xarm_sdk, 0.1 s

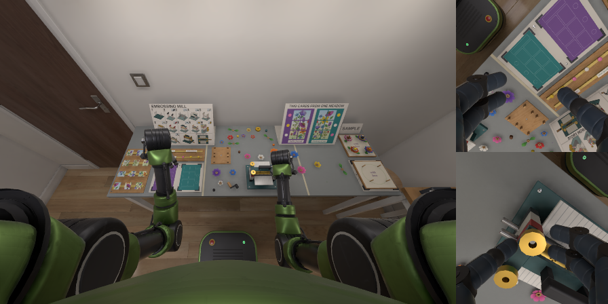R 482 -286 137, -1 0 -100, -64 77 1, 32, tips 0 -24 145, 12 27 146, -12 24 146. L 464 280 313, 0 0 -100, 75 66 0, 53, tips 0 36 145, 12 -34 146, -12 -35 146. Base. Head 0 57. Camera 104 1 940, 54 0 -84, 0 -100 0
right.set_servo_cartesian([482.3, -286.0, 136.6, 179.3, -0.5, -140.5])
right.set_gripper_position(217)
right.move_thumb(0.0, -23.9, 145.2)
right.move_index(11.5, 26.9, 146.4)
right.move_middle(-11.5, 23.8, 146.3)
left.set_servo_cartesian([463.8, 280.3, 312.8, -179.9, -0.2, 131.3])
left.set_gripper_position(361)
left.move_thumb(0.0, 36.0, 145.4)
left.move_index(11.5, -34.5, 146.4)
left.move_middle(-11.5, -34.8, 146.4)
base.move(0.0, 0.0, 0.0)
head.move(0.0, 57.3)

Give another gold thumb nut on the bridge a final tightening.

right.set_servo_cartesian([482.4, -286.8, 137.0, 180.1, 0.1, -115.5])
right.set_gripper_position(212)
right.move_thumb(0.0, -23.7, 145.1)
right.move_index(11.5, 24.6, 146.8)
right.move_middle(-11.5, 23.9, 146.1)
left.set_servo_cartesian([462.4, 280.0, 313.4, -180.0, -0.2, 131.3])
left.move_thumb(0.0, 35.8, 145.3)
left.move_index(11.5, -34.0, 145.9)
left.move_middle(-11.5, -34.5, 146.5)
base.move(-0.1, -0.1, 0.0)
